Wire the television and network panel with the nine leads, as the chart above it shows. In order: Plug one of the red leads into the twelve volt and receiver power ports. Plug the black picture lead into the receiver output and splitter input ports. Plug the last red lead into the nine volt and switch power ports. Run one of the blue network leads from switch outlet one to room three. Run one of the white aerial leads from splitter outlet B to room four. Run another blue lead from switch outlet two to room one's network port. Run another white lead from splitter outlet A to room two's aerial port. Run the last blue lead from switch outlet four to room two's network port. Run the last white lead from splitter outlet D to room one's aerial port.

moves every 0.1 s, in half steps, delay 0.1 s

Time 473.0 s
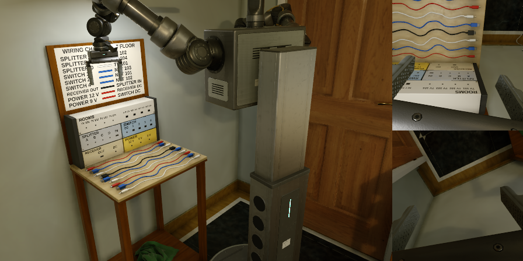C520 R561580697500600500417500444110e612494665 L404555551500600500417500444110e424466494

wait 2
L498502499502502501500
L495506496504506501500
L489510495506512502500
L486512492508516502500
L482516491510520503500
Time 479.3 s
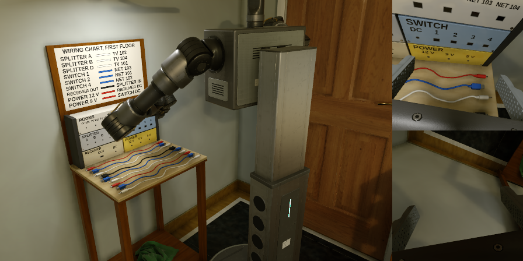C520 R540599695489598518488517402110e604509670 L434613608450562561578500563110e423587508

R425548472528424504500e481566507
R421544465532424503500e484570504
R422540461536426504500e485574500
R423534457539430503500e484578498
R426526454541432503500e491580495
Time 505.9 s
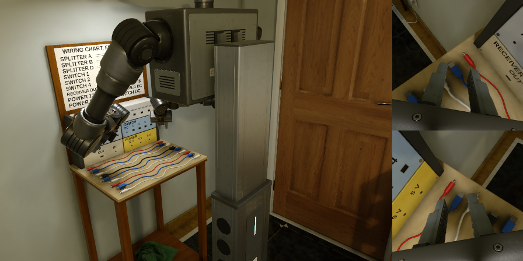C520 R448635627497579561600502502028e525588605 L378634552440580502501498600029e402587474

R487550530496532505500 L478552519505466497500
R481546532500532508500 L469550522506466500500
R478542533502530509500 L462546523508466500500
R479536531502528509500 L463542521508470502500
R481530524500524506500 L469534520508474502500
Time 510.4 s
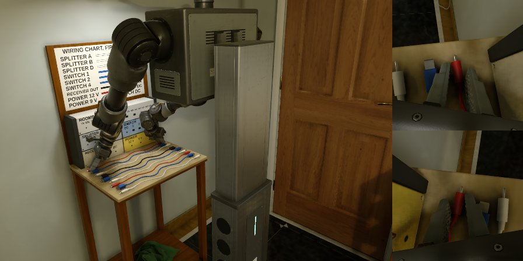C520 R442661640523582553592500460021e496579596 L367661560449582475456500590022e415581507

hold
hold
hold
hold
hold
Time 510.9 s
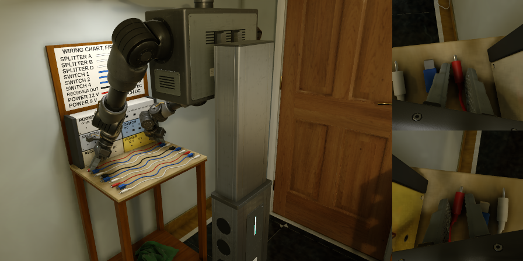C520 R442661639523582553592500460021e496579596 L367661560449582475456500590022e415581507

R500500500500500500479 L500500500500500500478
hold
hold
hold
hold
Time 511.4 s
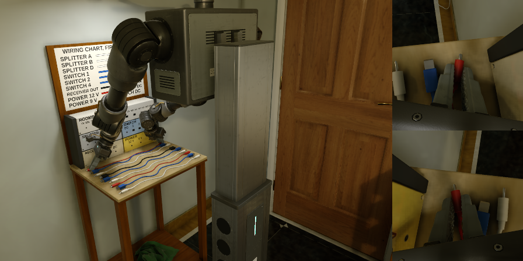C520 R442661639523582553592500460011e496579596 L367661560449582475456500590011e415581507

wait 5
R502494499 L501494498
R503486497 L503488497
R506476493500496500500 L506478493500504500500
R510468488500490500500 L510470493500508500500
R514462481500480500500 L518464488500516500500
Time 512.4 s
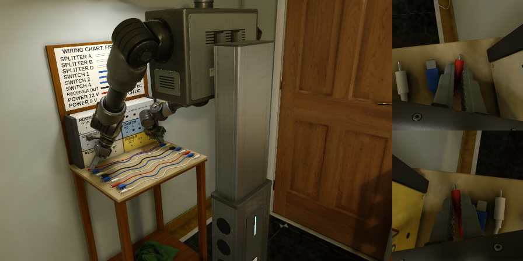C520 R443658639522582553592500461011e499580597 L367659560448582476457499590011e414582504

R517458476500474500500 L523460484499524502500
R523456471500468500500 L528458481499530502500
R524454467500464500500 L533458480498534499500
R522456467501462498500 L533460480498536499500
R519458468501460498500 L534460483500536500500
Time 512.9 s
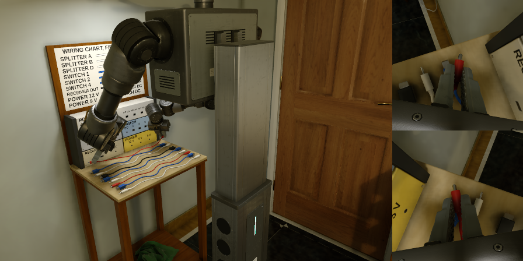C520 R447647632508582557599501485011e518586603 L374648556444582488478499597011e408587486

R513466468500460500500 L534464489500536500500
R506472471500460500500 L535468500500536500500
R499480475500462500500 L537476517500536500500
R492486477498462499500 L541482532498536499500
R487490480498462499500 L541488545498536499500
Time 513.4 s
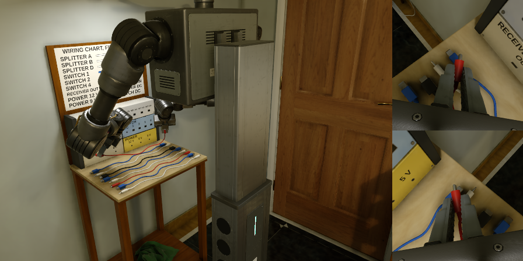C520 R450638624488582557598500521011e531588606 L383639555443582507511499599011e405588474

R485492481500460500500 L543490554500536500500
R485492479500460500500 L542490556500536500500
R485492479500462500500 L544490556500538500500
R487494480500466500500 L547492553501538498500
R490494485500470500500 L544492552502536499500
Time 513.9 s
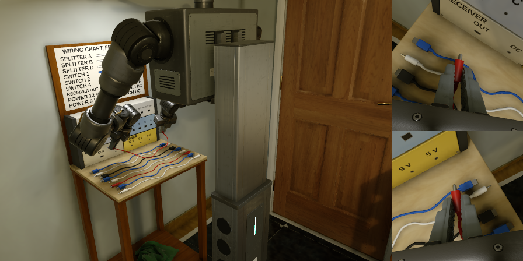C520 R446636618469582549585500553011e535585611 L395636568448582524543500590011e405588480

R493496488498478499500 L537498552502532499500
R494496492498486499500 L529510550500530500500
L515530544500522500500e501492525
L499546541500516500500
L481562536
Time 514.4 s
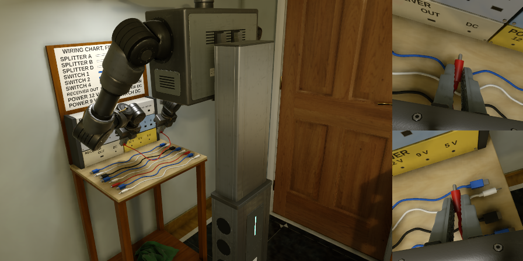C520 R445635616462582542574500567011e536583614 L403638581457582538566500575011e406586486

L469564535
L466556532
L470542527
L478530519
L486518513
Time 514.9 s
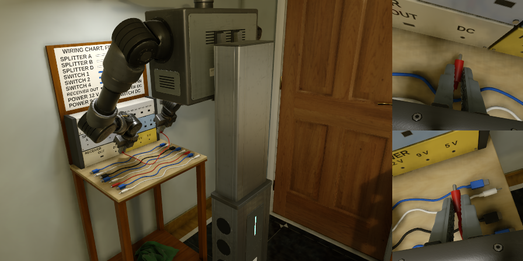C520 R445635616462582542574500567011e536583614 L397653590458582539569500573011e407583496

L492508506
hold
hold
hold
L498500499
L495500503501502498500
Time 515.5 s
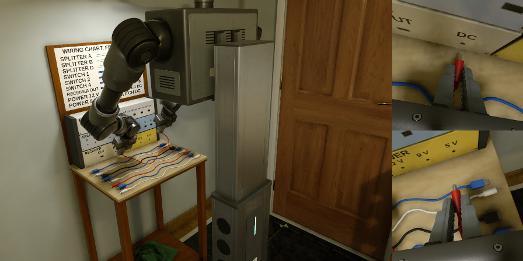C520 R445635616462582543574500567011e536583614 L395655592458582540569500573011e408582499

L492500506
L492498506
L494498507
L493500509
L491500508
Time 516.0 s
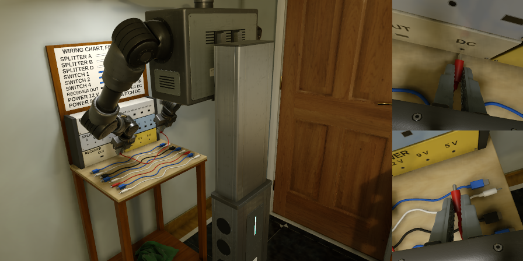C520 R445635616462582543574500567011e536583614 L393655593459582540569499572011e408581500

L492498506
L492498506
L491500508
L490498507
L489498509
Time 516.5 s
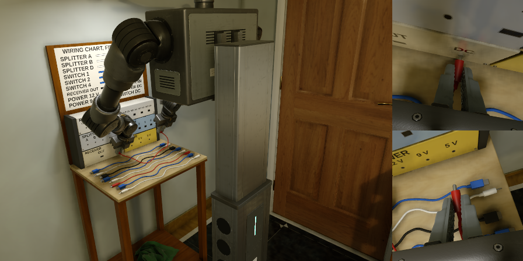C520 R445635616462582543574500567011e536583614 L391655595460582540569499572011e409580502

L487498511
L484498512
L484498514
L481500517
L483500516
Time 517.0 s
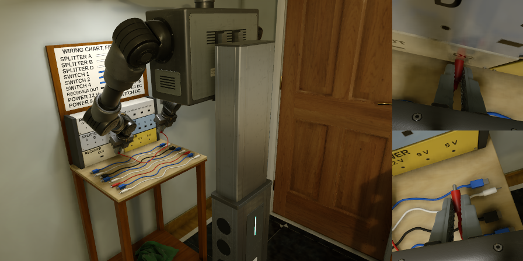C520 R445635615462582543574500567011e536583614 L390655596460583539569499572011e409579504

L498502501502500501500
L498500501
hold
hold
hold
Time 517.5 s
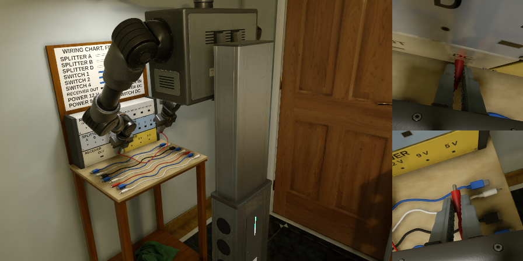C520 R444635616462582543574500567011e536583614 L390655596460583540569499572011e409579503

hold
L500500500501500502500
L503500497
hold
hold
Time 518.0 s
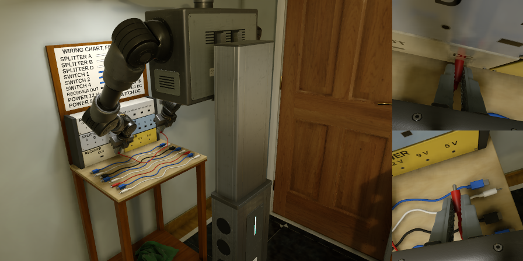C520 R444635616462582542574500567011e536583614 L390655596459582540570499572011e409580503

L503498497500498500513
hold
L503498497500500500500
hold
hold
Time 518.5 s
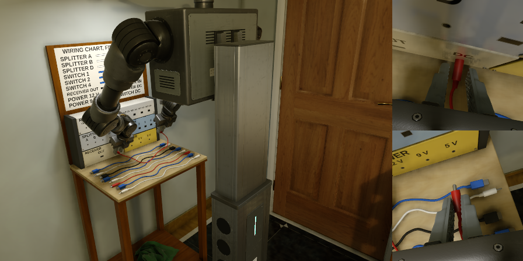C520 R445635616462582542574500567011e536583614 L390655596459582540569499572024e408580503

L502494499
R498500499 L505486497
R490498493 L511472491
R478498483500498500500 L518460480
R459496468500496500500 L530448469
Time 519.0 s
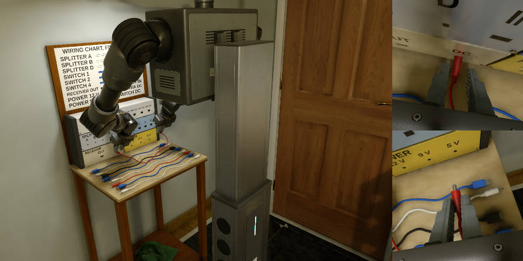C520 R443635615462582542574500567011e535583614 L392651595459582540569499572024e407580501

R442496456500494500500 L541442460
R429502451502492501500 L543446450500498500500
R422510451502492501500 L540454441500494500500
R429528465500494500500 L520468435498486499500
R438544484498494499500 L499482431498480499500
